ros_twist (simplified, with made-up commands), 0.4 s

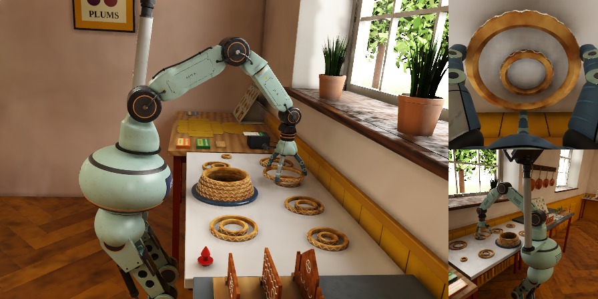R 546 98 843, 0 0 -100, 50 87 0, 142, tips 0 -93 140, 80 46 140, -79 46 141. Base. Camera 134 -1335 1359, 10 96 -28, 99 -9 5

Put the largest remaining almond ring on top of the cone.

twist: {linear: {x: -0.153, y: -0.068, z: 0.130}, angular: {x: 0.00, y: 0.00, z: 0.00}}
gripper: {position: 0.142}
thumb: {thumb_x: 0.000, thumb_y: 0.000, thumb_z: 0.000}
index: {index_x: 0.000, index_y: 0.000, index_z: 0.000}
middle: {middle_x: 0.000, middle_y: 0.000, middle_z: 0.000}
cmd_vel: {linear: {x: 0.000, y: 0.000}, angular: {z: 0.000}}
